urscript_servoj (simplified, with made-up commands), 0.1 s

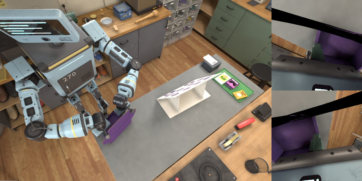R joints 91 25 -93 90 77 -86 62, 482 -116 77, 3 -8 -100, 7 -99 8, 0. L joints 76 19 -72 90 64 -101 69, 467 83 78, 0 6 -100, 8 -100 -6, 0. Torso joints 503. Base. Camera 854 -182 1114, -38 38 -84, 70 71 1
right: servoj([1.5871, 0.4351, -1.6202, 1.5711, 1.3520, -1.5081, 1.0840])
right: rq_move(255)
left: servoj([1.3221, 0.3400, -1.2576, 1.5709, 1.1200, -1.7633, 1.2059])
left: rq_move(255)
set_torso([0.503])
set_base([0.000, 0.000, 0.0000])

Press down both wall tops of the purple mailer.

right: servoj([1.5672, 0.4253, -1.6307, 1.5419, 1.3354, -1.4849, 1.0692])
right: rq_move(254)
left: servoj([1.3082, 0.3363, -1.2736, 1.5394, 1.1064, -1.7323, 1.1862])
set_torso([0.501])
set_base([0.000, 0.000, 0.0004])
